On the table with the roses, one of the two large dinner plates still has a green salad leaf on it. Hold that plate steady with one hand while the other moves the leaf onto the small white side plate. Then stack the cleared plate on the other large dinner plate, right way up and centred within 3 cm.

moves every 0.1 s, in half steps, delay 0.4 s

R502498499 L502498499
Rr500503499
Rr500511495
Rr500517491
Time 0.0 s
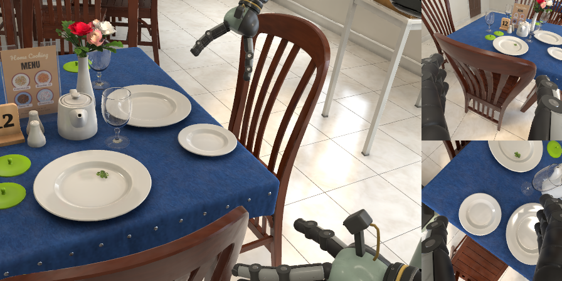C532 R519622537463582457408474530126t500425645i523574647m500574647r477574647e617567585 L535616364424531557560500580126t500576645i523426647m500426647r477426647e662610330

Rr500519489 L504498500
Rr500516489
Rr500512491
Rr500508493
Rr500505496
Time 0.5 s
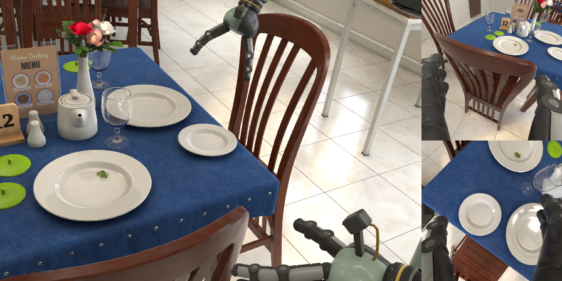C532 R519622537463582457408474530126t500425645i523574647m500574647r477589639e617567585 L535616364424531557560500580126t500576645i523426647m500426647r477426647e662610330

hold
R501498497t500504500i500496500m500496500 L501496506494502505500t500496500i500504500m500504500r500504500
R496498493504498500500t500507500i500493500m500493500 L499492516482506514500t500492500i500508500m500508500r500508500
R487500484508494498500t500510500i500491500m500491500 L498486535464512525500t500490500i500510500m500510500r500510500
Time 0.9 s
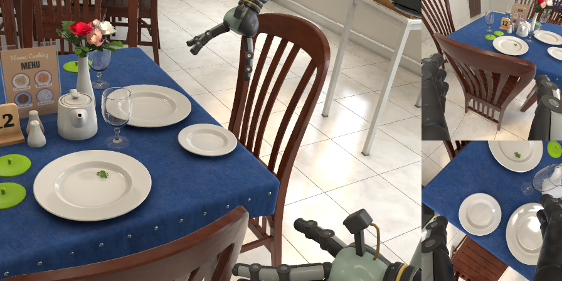C532 R519622537463582457408474530126t500424645i523574647m500574647r477602630e617567585 L535616364424531557560500580126t500576645i523426647m500426647r477426647e662610330

R477502476511490499500t500510500i500490500m500490500 L495480556445516537500t500490500i500510500m500510500r500510500
R468504473513490498500t500509500i500490500m500490500 L490476573433520545500t500491500i500510500m500510500r500510500
R467504470513488498500t500508499i500489499m500489499 L489472580430522547500t500492500i500510500m500510500r500510500
R466504468513488498500t500506499i500489499m500489499 L491470583430524547500t500494500i500511500m500511500r500511500
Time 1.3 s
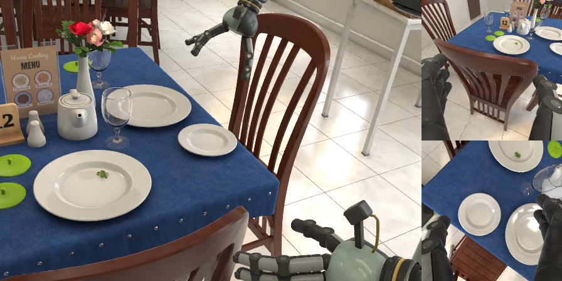C532 R518622535464584459407474527118t500431645i523566647m500566647r477603629e614566586 L534614368423531556562517576117t500568645i523434647m500434647r477434647e662610330

R468504469512490496500t500506500i500489500m500489500 L492470581429524545500t500494500i500511500m500511500r500511500
R469504466512488496500t500507500i500490500m500490500 L493470578429522545500t500493500i500511500m500511500r500511500
R468504467513488498500t500508500i500489500m500489500 L492470581427524546500t500492499i500511500m500511500r500511500
R466504468514488497500t500509500i500489500m500489500 L491472583426524544500t500491499i500512500m500512500r500512500
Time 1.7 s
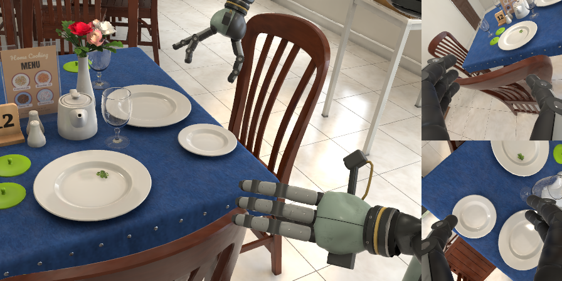C532 R510624529469588464405473517094t500441645i523553646m500553646r477603629e600562584 L531609385421532552557570542095t500559646i523447647m500447647r477447647e657609330

R466502468513488495500t500510500i500488500m500488500 L490470581425524543500t500491500i500512500m500512500r500512500
R466504468512488496500t500510500i500488500m500488500 L492472581424524541500t500490500i500505500m500505500r500505500e437474512
R468504469512488496500t500510500i500494500m500494500 L491472579426524540500t500490500i500505500m500505500r500505500e433470514
R468504467512488496500t500509500i500495500m500495500 L493470582424524541500t500490500e428468521
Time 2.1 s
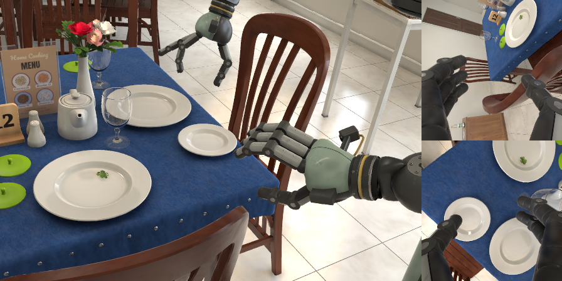C532 R503625522475592469403475506074t500449645i523540646m500540646r477603629e585558580 L528603402419533548531594487073t500551645i523460647m500460647r477460647e647608332

R466502468512488496500t500510500i500496500m500496500 L493470582423524539500t500490500
R466504468512488496500t500511500 L492470581422526537500t500496499i500504499m500504499r500504499
R468504467511488495500t500504499i500497499m500497499r500499501 L490474577423526535500t500485497i500509498m500509498r500509498
R468504467511488495500t500515496i500488497m500488497r500495504 L487478576422526535500t500498500i500500499m500500499r500500499
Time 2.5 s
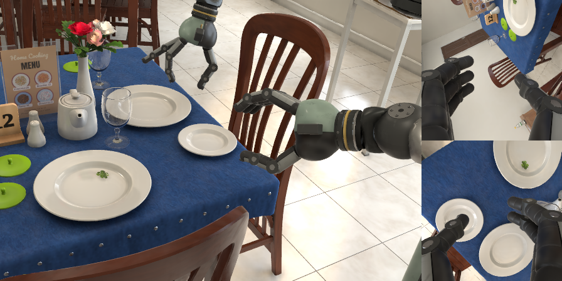C532 R495627516480595475402479495053t500459645i523530647m500530647r477603629e570556573 L525598420417534544497576435055t500540645i523467647m500467647r477467647e633602336

R468502467511486495500t500502499i500500501m500500501r500499500 L483486572422526535500t500499501i500497501m500497501r500497501
R468504469509486495500t500504499i500499500m500499500e447484444 L480498562422526533500t500503501m500496501r500496501e439432534
R468504467509488495500t500499501i500505501m500505501r500503498e449478439 L476508555422526533500e445428533
R466502468512488496500t500499501r500501499e449476434 L470518547422526533500e450428534
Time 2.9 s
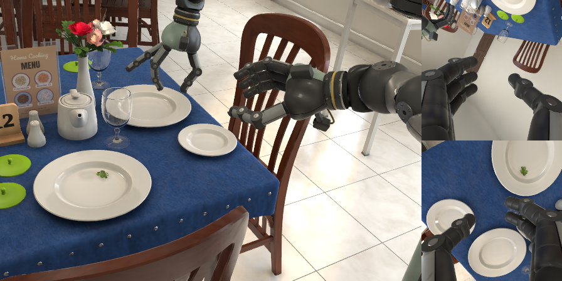C532 R487628509487597481403483484038t500469644i523524645m500524645r477601630e557555563 L522592437415536539467523408039t500530644i523473646m500473646r477473646e617591342

R468504469511488495500r500501500e450478429 L464530536423526530500
R468502467509488495500e456474426 L458542528422526528500
R466502468509486495500e455476415 L454554524420528527500
R465502471511486495500e458480409 L452560520420528527500
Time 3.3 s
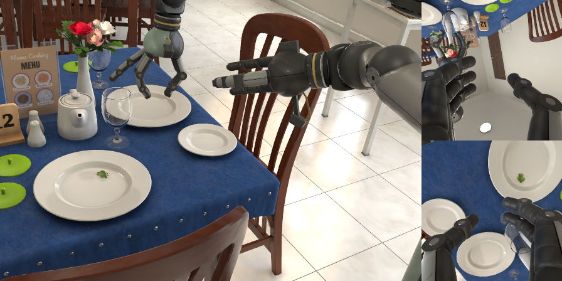C532 R479630502492599487404489474036t500472644i523525646m500525646r477602629e546551550 L516594450413536534452461421046t500533645i523469647m500469647r477469647e605576350

R467504470508488494500e462480403 L450560516423526526500
R468502469506490495500 L451564514435522522500
R467500470505492497500 L449562515450518516500
R469502471504496500500 L452558516469510509500
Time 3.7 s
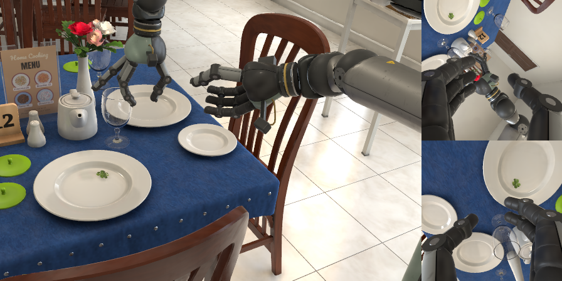C532 R472631496498600494407496464038t500471645i523526646m500526646r477603629e537546534 L505605455412537530454417469046t500533645i523469647m500469647r477469647e596561360

R472504472503498501500 L455556516486504503500
R477504480 L463550515
R480500488500500500500e491520421 L471542513e498552535
R485496492e495516433 L480528510e504552521
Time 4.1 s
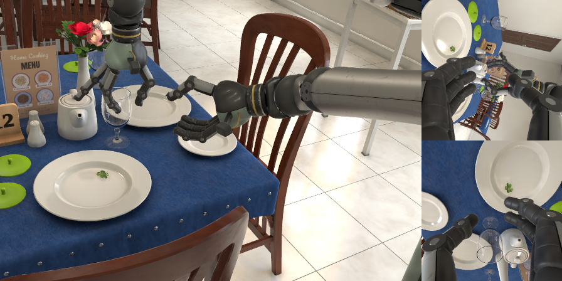C532 R464633490502600497409500458038t500471645i523526646m500526646r477603629e531545515 L493619458411537527464407510046t500533645i523469647m500469647r477469647e591558375

R490494494e499512453 L490518503e506540512
R499496498501500502500e500510473 L498508501e502524508
L501502502
hold
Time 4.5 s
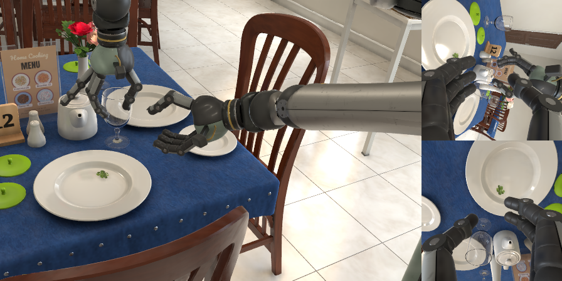C532 R458634486502600498409501458038t500471645i523526646m500526646r477603629e530548501 L485628461411538527464407511046t500533645i523469647m500469647r477469647e590567383

hold
hold
hold
hold
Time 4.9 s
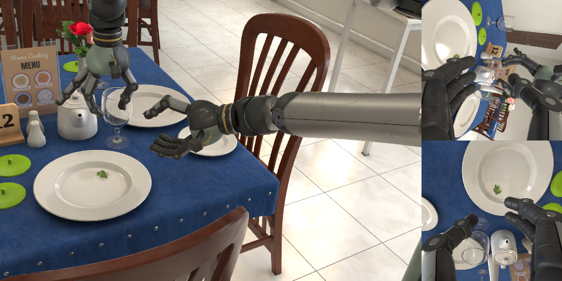C532 R457633486502600498409501458038t500471645i523526646m500526646r477603629e530548499 L485630462411538527464407511046t500533645i523469647m500469647r477469647e590570384

L505496497
L507494496
hold
hold
hold
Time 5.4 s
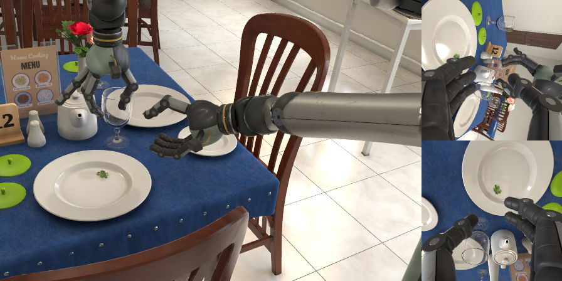C532 R457634486502600498409501458038t500471645i523526646m500526646r477603629e530548499 L485630461411538527464407511046t500533645i523469647m500469647r477469647e590570383

R507502501 L503502501
R507512501e499522489 L503512501e500518504
R506526499e499536489 L504526500e499532503
R506538499e499550489 L504538498e499544503
R506546499e499556489 L501548497e500552504
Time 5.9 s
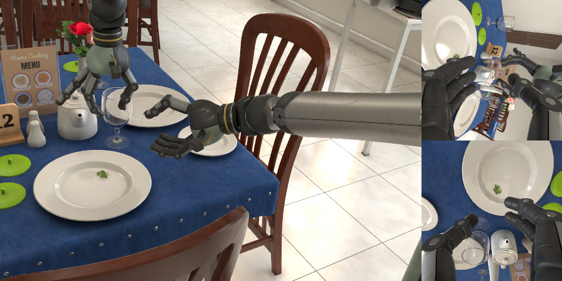C532 R457634486502600498409501458038t500471645i523526646m500526646r477603629e530548499 L485630461411538527464407511046t500533645i523469647m500469647r477469647e590570383

R507556501e498560492 L502556499e501558506
R509552500e498558492 L504552500e501554506
R509544500e500552491 L504544500e500548504
R507540501e500550491 L504540498e500546504
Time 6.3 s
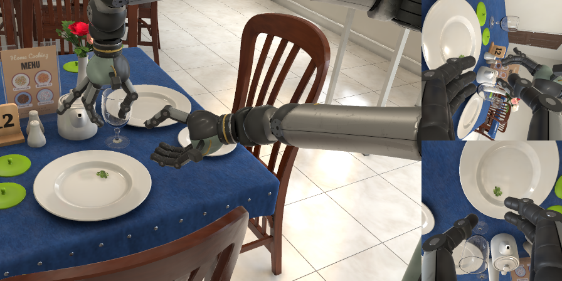C532 R457642486502600498409501458038t500471645i523526646m500526646r477603629e530557498 L485638461411538527464407511046t500533645i523469647m500469647r477469647e590578383

R506540499e499550489 L504540498e500546504
R506540499e499550489 L502540499e500546504
R506540499e500550491 L502540499e500546504
R507542501e500552491 L503542501e500548504
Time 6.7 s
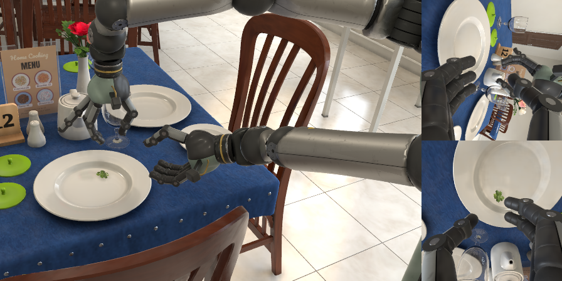C532 R457653486502600498409501458038t500471645i523526646m500526646r477603629e530567499 L485649461411538527464407511046t500533645i523469647m500469647r477469647e590588383

R507538501e500550491 L502536499e501546502
R509532500e500546491 L504530498e500542500
R509518500e500532491 L504518498e500528500
R507504501e500518491
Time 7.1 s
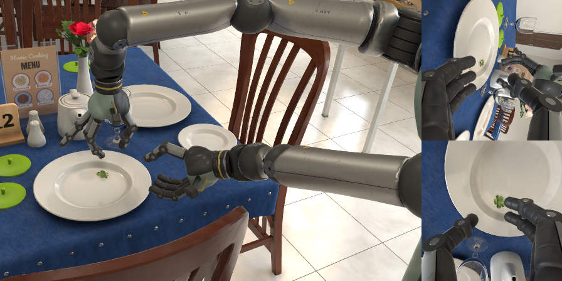C532 R457663486502600498409501458038t500471645i523526646m500526646r477603629e530577498 L485659461411538527464407511046t500533645i523469647m500469647r477469647e590598384

Re500508491
hold
hold
hold
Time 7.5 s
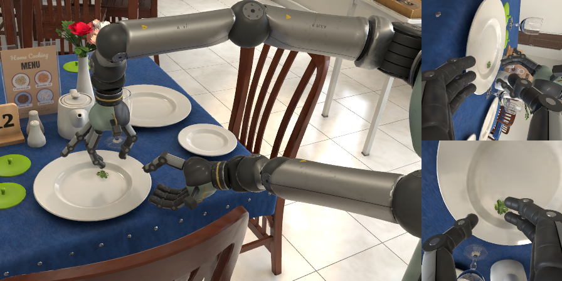C532 R457667486502600498409501458038t500471645i523526646m500526646r477603629e530582498 L485663461411538527464407511046t500533645i523469647m500469647r477469647e590604383

L502500499
L500504500
L497506499
L496508497
L496508497
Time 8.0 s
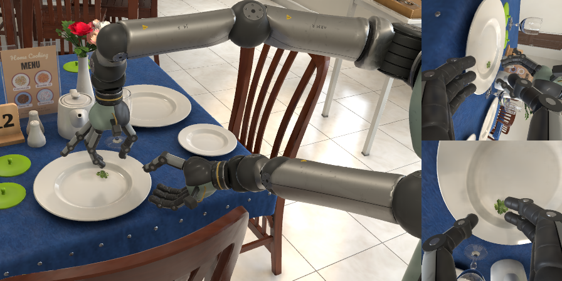C532 R457667486502600498409501458038t500471645i523526646m500526646r477603629e530582498 L485663461411538527464407511046t500533645i523469647m500469647r477469647e590604383

L497508499
L497506499
L498506496e503520505
L501508497e505524502
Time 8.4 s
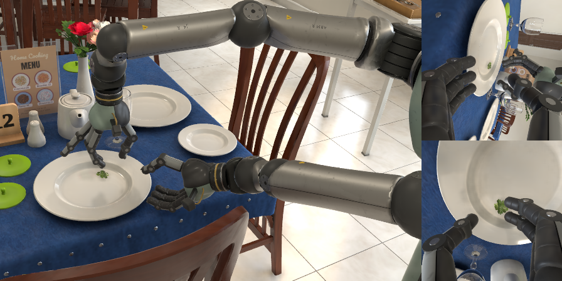C532 R457667486502600498409501458038t500471645i523526646m500526646r477603629e530582498 L484665461411538527464407511046t500533645i523469647m500469647r477469647e590605384

L503510496e505522502
L502508499
L502508499
L504508500
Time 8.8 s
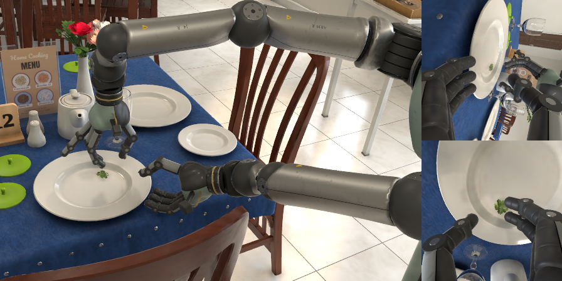C532 R457667486502600498409501458038t500471645i523526646m500526646r477603629e530582498 L483667461411538527464408511046t500533645i523469647m500469647r477469647e591608385

L504508500
L503508501
L503508501
L504508498
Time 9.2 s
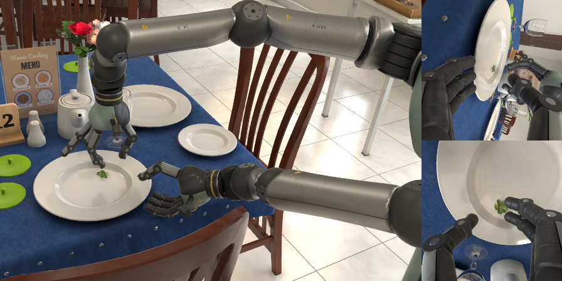C532 R457667486502600498409501458038t500471645i523526646m500526646r477603629e530582498 L483670461411538527464407511046t500533645i523469647m500469647r477469647e591610385

L504508498
L502496499m500499500r500499500
L502496499
hold
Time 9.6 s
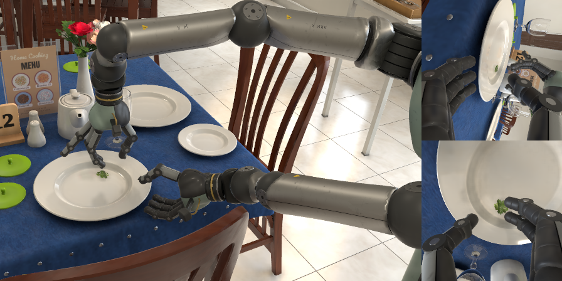C532 R457667486502600498409501458038t500471645i523526646m500526646r477603629e530582498 L483672461411538527464407511046t500533645i523469647m500469647r477470647e592612386

hold
hold
hold
L490496503
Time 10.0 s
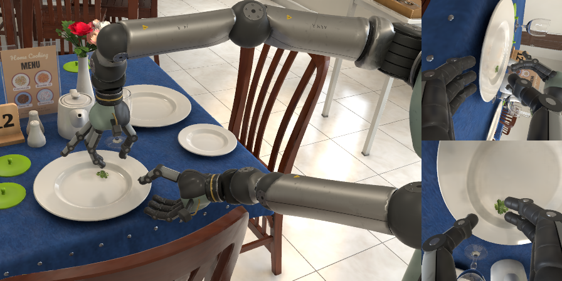C532 R457667486502600498409501458038t500471645i523526646m500526646r477603629e530582498 L483672461411538527464407511046t500533645i523469647m500470646r477470646e592611386

L479496506t500498500i500502500m500501500r500501500
L478496509t500495500i500506500m500505500r500505500
L483496506e502516526
L488496504501500502500t500495500i500506500m500499500r500499500e505520518
Lt500495500i500506500m500499500e505516509
L502498499t500495500i500506500
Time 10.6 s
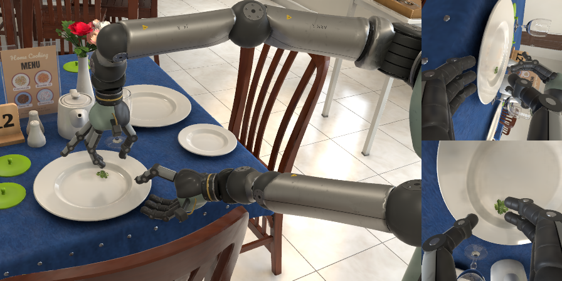C532 R457667486502600498409501458038t500471645i523526646m500526646r477603629e530582498 L479672462411538527464408511045t500532645i523470647m500470646r477470646e591612390

Lt500495500i500501499
L502500499t500495500
L502502499t500495500
L504504498t500495500i500501500
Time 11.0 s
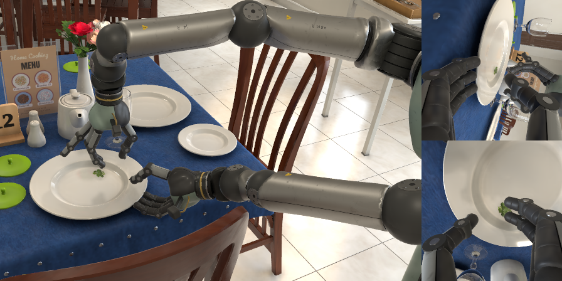C532 R457667486502600498409501458038t500471645i523526646m500526646r477603629e530582498 L477672462411538527464407511039t500526645i523476647m500470647r477470646e592615391

L502506499t500495500i500500501
L502506499t500495500i500499500
L502506499t500495500
L502506499t500495500
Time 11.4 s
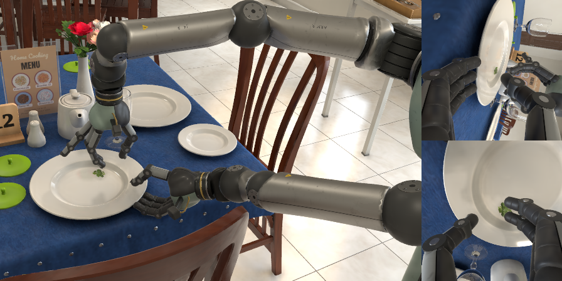C532 R457667486502600498409501458038t500471645i523526646m500526646r477603629e530582498 L477672462411538527464407511033t500521645i523476646m500471647r477471646e592615392

Lt500495500
Lt500495500
Lt500495500
Lt500495500
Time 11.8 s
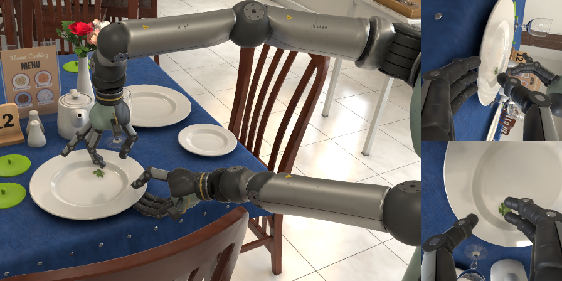C532 R457667486502600498409501458038t500471645i523526646m500526646r477603629e530582498 L477673462411538527464407511025t500515645i523476646m500473646r477473646e592615392

Lt500495500
Lt500498499i500501500m500501500r500501500
Lt500497498i500503500m500502500r500502500
R506496499
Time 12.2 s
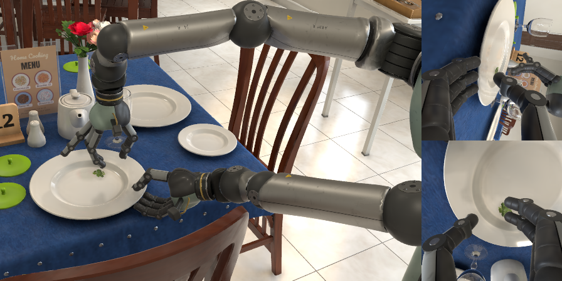C532 R457667486502600498409501458038t500471645i523526646m500526646r477603629e530582498 L477673462412538527463408511020t500510645i523476646m500473646r477473646e592615392

R509496500 Lt500497498i500504499m500502500r500502500
R509496500 Lm500502500
hold
Li500501500
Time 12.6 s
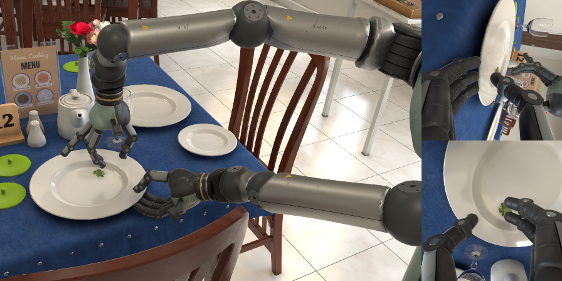C532 R457667486502600498409501458038t500471645i523526646m500526646r477603629e530582498 L477673462412538527463408511014t500506644i523477646m500475646r477475646e592615392

Lt500499500
hold
hold
Lt500499500m500501500
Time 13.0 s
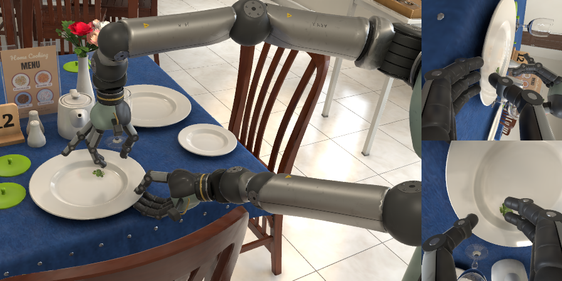C532 R458667486502600498409501458038t500471645i523526646m500526646r477603629e530582500 L477673462412538527463408511010t500504642i523480646m500477646r477477646e592616392

hold
hold
Li500501500r500501500
hold
Lt500499500
hold
Lm500501500
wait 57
Li500501500
hold
hold
hold
Lm500502499
hold
hold
Lm500501500
hold
hold
hold
hold
hold
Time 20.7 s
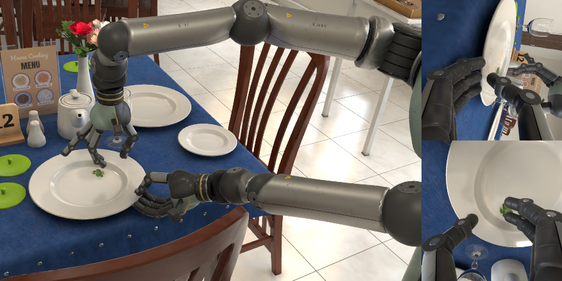C532 R458667486502600498409501458038t500471645i523526646m500526646r477603629e530582500 L477674462411538527464407511006t500502642i523482646m500478646r477478646e592616392

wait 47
Le508520503
Le513536503
L503498501e515542503
Le516542505
Le517540507
L502496499t500503501i500498500m500499500r500499500e515532508
L501494497501502502500t500519504i500488501m500490501r500490501e507518505
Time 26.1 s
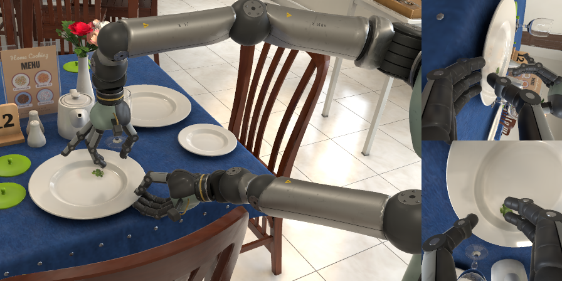C532 R458667486502600498409501458038t500471645i523526646m500526646r477603629e530581500 L477674462411538527464407511006t500502642i523482646m500478646r477478646e594621391

L503492496t500537504i500476501m500480501r500479501
L504490494499504503500t500540502i500474501m500479501r500478501
L504490491499506503500t500532499i500481500m500478500r500478500
L505494488501506502500i500485499m500482499r500481499
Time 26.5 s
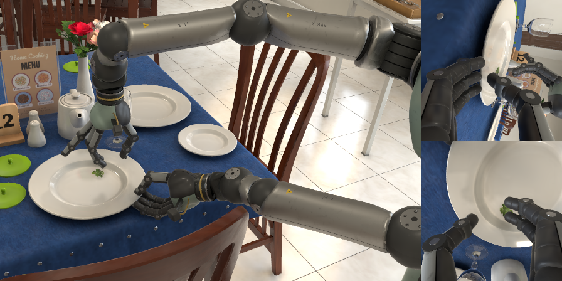C532 R458667486502600498409501458038t500471645i523526646m500526646r477603629e530581500 L477673462411538527464407511019t500511645i523476646m500474646r477474646e597628391

L505496488501504502500i500488499m500485498r500484498
L506500490499504503500i500490499m500488498r500487498
L504502491m500490498
hold
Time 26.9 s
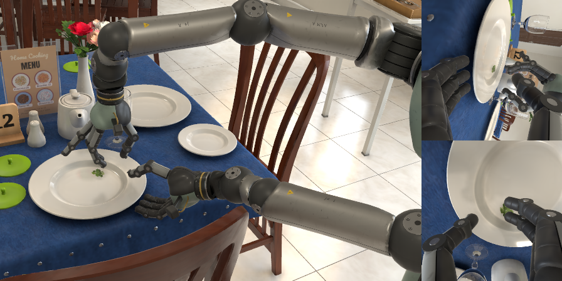C532 R458667486502600498409501458038t500471645i523526646m500526646r477603629e530582500 L477670461412536531466407511073t500546645i523455647m500455647r477455647e597627388

L503506496i500498500m500494499r500494499
L499506498i500499500m500495499
L494508501i500501500m500496500r500496500
L486508503i500502500m500497500r500497500
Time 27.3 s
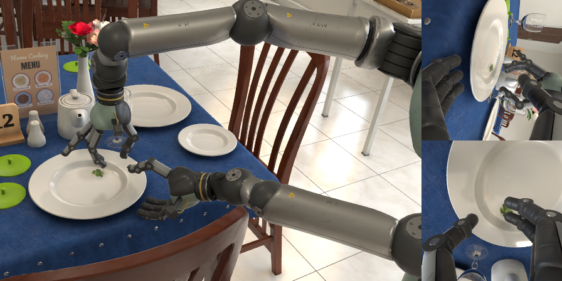C532 R458667486502600498409501458038t500471645i523526646m500526646r477603629e530582500 L477669461412535532467406512081t500548645i523448646m500450646r477450646e597627386

L480508506i500504500m500499500r500498500
L479506508i500504500r500499500
L481506507m500499500r500499500
L488506504m500499500r500499500
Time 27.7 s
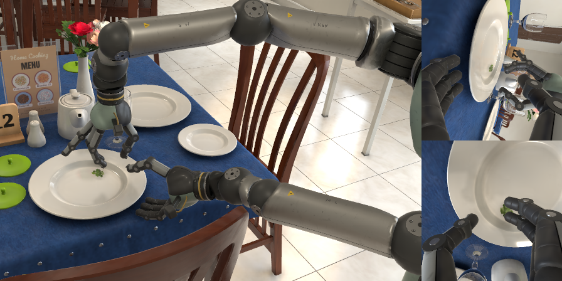C532 R458667486502600498409501458038t500471645i523526646m500526646r477603629e530582499 L476669461412536532467407512082t500548645i523449646m500449646r477449646e596626389

L494504501m500499500r500499500
Li500501501m500499500
Lm500500501r500499500
Li500502500
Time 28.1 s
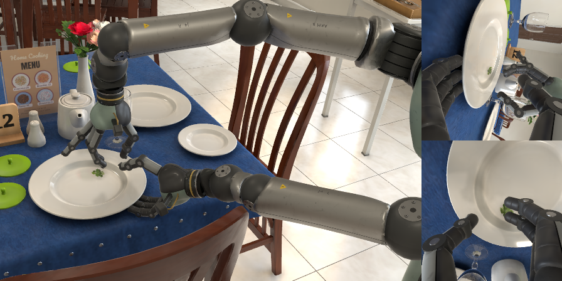C532 R458667486502600498409501458038t500471645i523526646m500526646r477603629e530582499 L472669463412536532466407512080t500548645i523452646m500451646r477451646e595624395

Li500502500
Lt500498500i500501500m500499500r500499500
Lt500496500i500499500r500499500
Lr500499500
Lr500499500
L502504499t500498500r500499500
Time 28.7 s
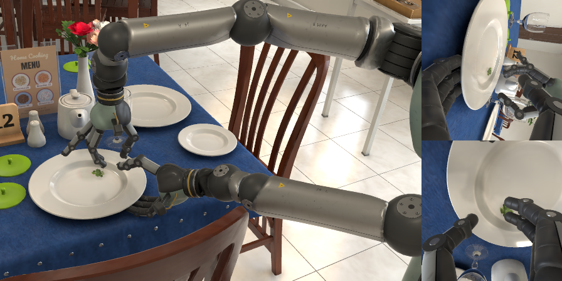C532 R458667486502600498409501458038t500471645i523526646m500526646r477603629e530582499 L472669463412536532466407512077t500546645i523452647m500452647r477452647e595624395

L504506498r500499500
L504508498t500498500r500499500
L504510498t500496500r500499500
Lt500496500i500499500
L504512498t500496500
Lt500496500m500497499
L504514498t500496500
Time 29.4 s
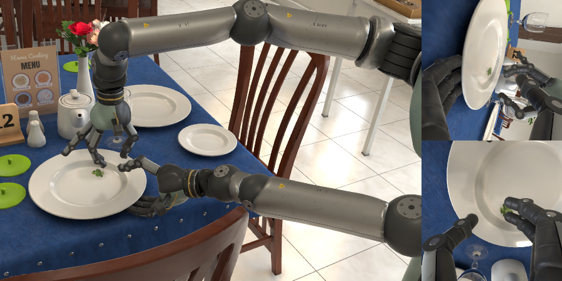C532 R458667486502600498409501458038t500471645i523526646m500526646r477603629e530582500 L472670463412536532467407512074t500544645i523453647m500453647r477453647e595625395

L504514498t500495500
L504516498t500495500
L504516498t500495500
L505518497t500495500
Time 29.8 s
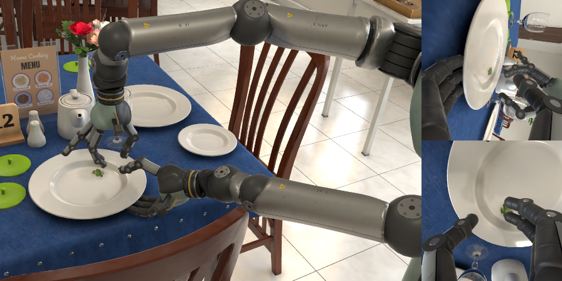C532 R458667486502600498409501458038t500471645i523526646m500526646r477603629e530582499 L472670463412536532466407513068t500540645i523454647m500454647r477455647e595625395

Lt500495500
L505520497t500495500
L505520497t500495500
L505522497t500495500
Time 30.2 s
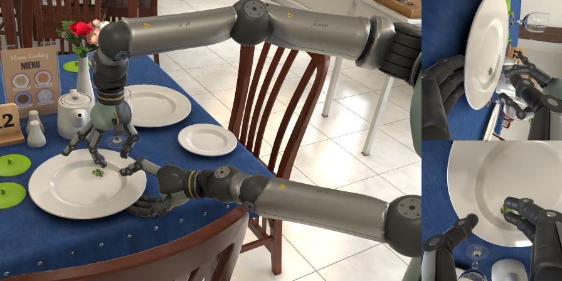C532 R458667486502600498409501458038t500471645i523526646m500526646r477603629e530582499 L472670463412536532466407513061t500535645i523456647m500456647r477456647e595625395

L505522497t500495500
Lt500495500
Lt500495500
Lt500495500
